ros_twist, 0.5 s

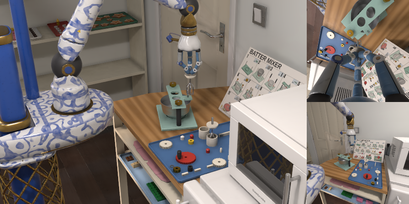R 508 -119 1053, 1 -1 -100, 100 -1 1, 2, tips 0 -6 146, 8 4 146, -10 6 146. Base. Camera -266 -1564 1753, 35 82 -45, 91 -41 -4

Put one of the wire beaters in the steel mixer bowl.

twist: {linear: {x: -0.017, y: 0.192, z: 0.018}, angular: {x: -0.01, y: 0.01, z: 1.12}}
gripper: {position: 0.000}
thumb: {thumb_x: 0.000, thumb_y: 0.000, thumb_z: 0.000}
index: {index_x: 0.000, index_y: 0.000, index_z: 0.000}
middle: {middle_x: 0.000, middle_y: 0.000, middle_z: 0.000}
cmd_vel: {linear: {x: 0.000, y: 0.000}, angular: {z: 0.000}}
